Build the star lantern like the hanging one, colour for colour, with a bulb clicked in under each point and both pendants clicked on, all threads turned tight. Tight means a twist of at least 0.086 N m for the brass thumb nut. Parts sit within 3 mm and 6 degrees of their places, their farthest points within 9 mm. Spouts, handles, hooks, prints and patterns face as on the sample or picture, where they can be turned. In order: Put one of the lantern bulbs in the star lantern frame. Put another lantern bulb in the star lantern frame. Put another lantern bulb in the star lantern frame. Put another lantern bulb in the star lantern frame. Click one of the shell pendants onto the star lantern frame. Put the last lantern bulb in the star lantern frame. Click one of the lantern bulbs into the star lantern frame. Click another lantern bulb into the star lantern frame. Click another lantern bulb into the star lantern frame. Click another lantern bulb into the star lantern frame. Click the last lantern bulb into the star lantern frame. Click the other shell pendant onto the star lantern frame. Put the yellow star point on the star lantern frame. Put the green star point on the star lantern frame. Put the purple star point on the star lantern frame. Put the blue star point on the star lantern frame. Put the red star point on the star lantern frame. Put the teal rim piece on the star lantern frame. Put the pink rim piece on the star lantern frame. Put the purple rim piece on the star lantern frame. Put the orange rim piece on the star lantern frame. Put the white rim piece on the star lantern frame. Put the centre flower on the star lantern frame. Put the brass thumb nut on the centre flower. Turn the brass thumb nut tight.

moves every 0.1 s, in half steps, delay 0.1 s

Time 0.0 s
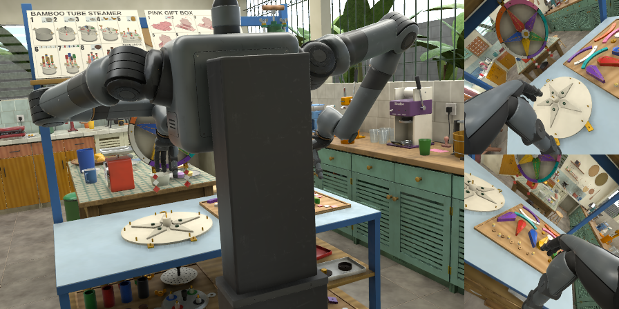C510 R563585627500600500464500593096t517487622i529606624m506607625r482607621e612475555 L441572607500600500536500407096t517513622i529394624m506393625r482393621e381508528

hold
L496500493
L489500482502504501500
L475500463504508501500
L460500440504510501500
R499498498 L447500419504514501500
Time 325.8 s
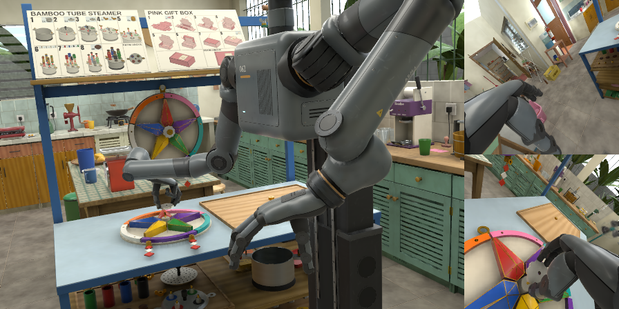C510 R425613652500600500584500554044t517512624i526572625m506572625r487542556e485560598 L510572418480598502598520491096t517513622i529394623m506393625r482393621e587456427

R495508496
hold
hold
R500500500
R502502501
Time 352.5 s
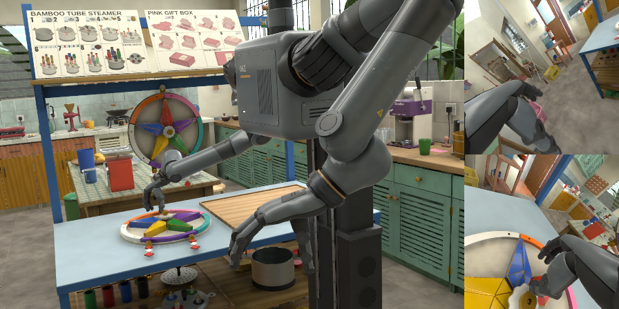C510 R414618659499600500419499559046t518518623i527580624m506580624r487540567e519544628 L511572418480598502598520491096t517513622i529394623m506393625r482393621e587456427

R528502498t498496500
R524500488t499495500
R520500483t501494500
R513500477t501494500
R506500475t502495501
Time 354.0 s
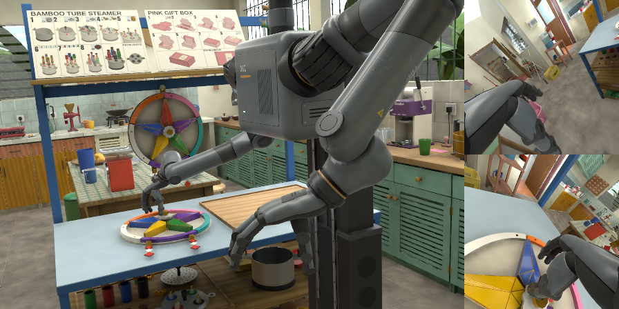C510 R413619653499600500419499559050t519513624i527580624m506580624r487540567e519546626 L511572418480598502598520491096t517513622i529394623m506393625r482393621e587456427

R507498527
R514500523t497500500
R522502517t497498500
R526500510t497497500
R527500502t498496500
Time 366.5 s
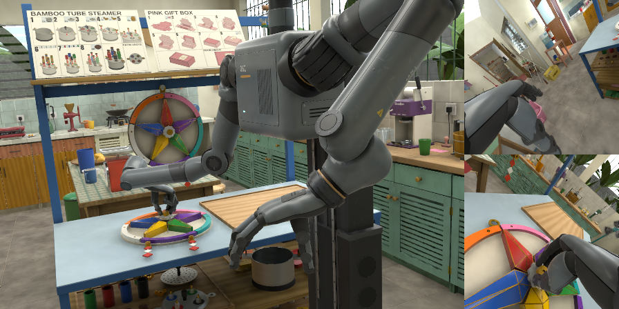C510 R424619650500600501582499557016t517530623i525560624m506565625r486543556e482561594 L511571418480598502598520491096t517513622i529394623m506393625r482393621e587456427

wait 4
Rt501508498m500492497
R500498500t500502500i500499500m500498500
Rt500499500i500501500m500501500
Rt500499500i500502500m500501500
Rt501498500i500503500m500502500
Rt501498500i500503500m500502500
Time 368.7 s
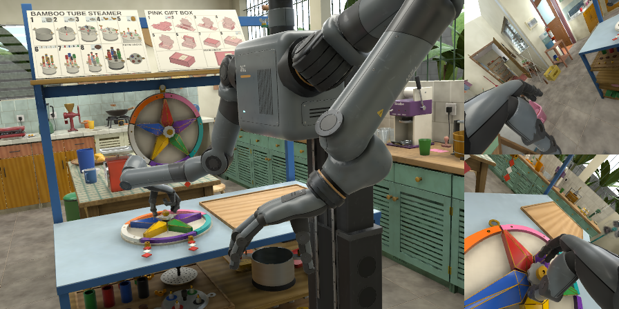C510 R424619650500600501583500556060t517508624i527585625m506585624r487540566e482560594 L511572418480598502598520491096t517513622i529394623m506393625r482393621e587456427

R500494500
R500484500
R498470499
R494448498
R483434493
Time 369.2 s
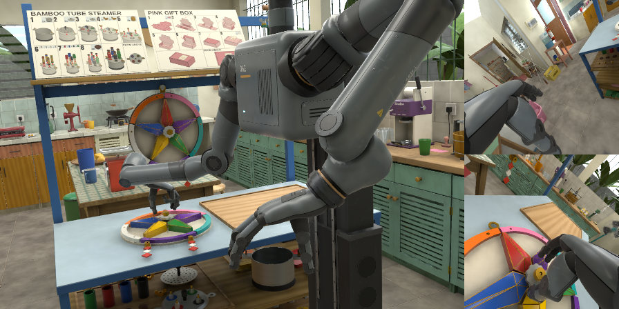C510 R423615650500600501583500556060t517508624i527585625m506585624r487540567e482561594 L511571418480598502598520491096t517513622i529394623m506393625r482393621e587456427

R461438484
R438450477e438480484
R421464472e423472477
R414474468
R414476468
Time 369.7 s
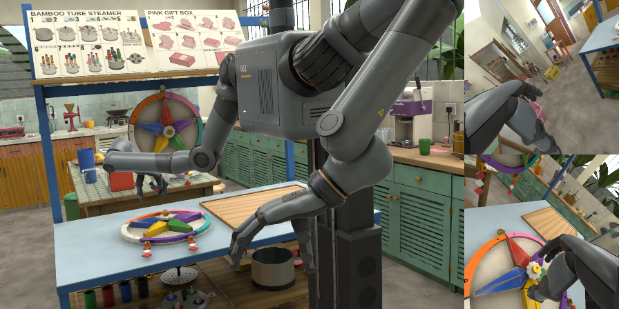C510 R411601645500600501583500556060t517508624i527585625m506585624r487540567e471556592 L511571418480598502598520491096t517513622i529394623m506393625r482393621e587456427

R419476470
R433480474
R447484480499500502500
R466490488
R479494492
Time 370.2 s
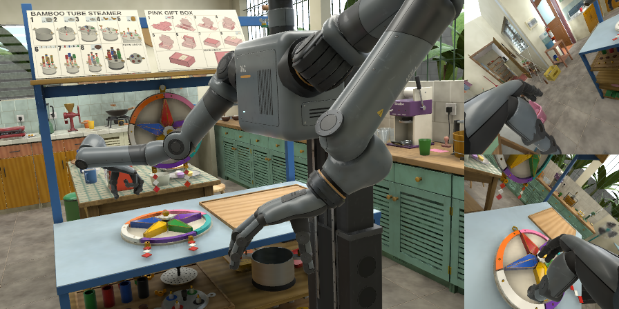C510 R391595638500600501583499556060t517508624i527585625m506585624r487540567e453545589 L511572418480598502598520491096t517513622i529394623m506393625r482393621e587456427

hold
hold
hold
hold
hold
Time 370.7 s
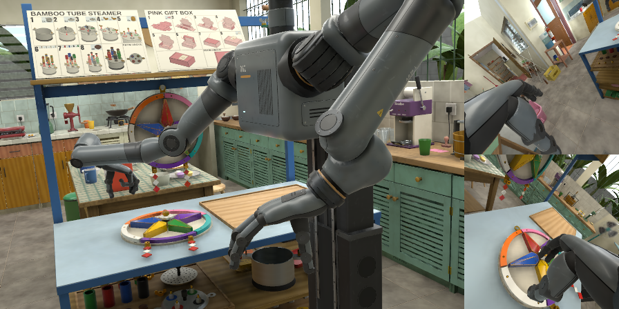C510 R389594637500600501583500556060t517508624i527585625m506585624r487540567e451543589 L511571418480598502598520491096t517513622i529394623m506393625r482393621e587456427

hold
hold
hold
hold
hold
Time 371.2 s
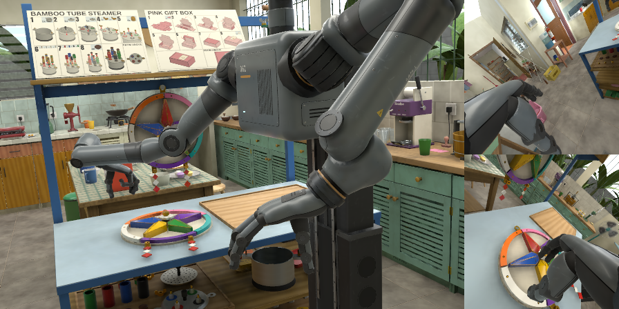C510 R389594637500600500583500556060t517508624i527585625m506585624r487540567e451543589 L511572418480598502598520491096t517513622i529394623m506393625r482393621e587456427

hold
hold
hold
hold
hold
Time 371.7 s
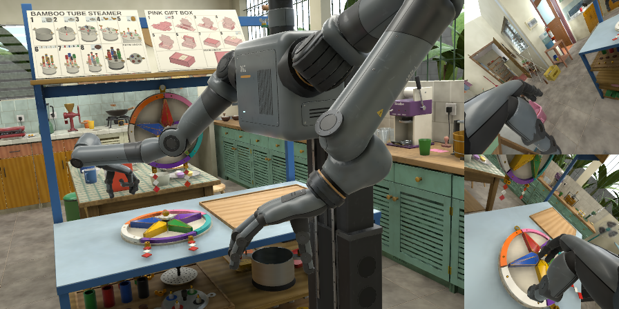C510 R389594637500600500583500556060t517508624i527585625m506585624r487540567e451543589 L511571418480598502598520491096t517513622i529394623m506393625r482393621e587456427

done
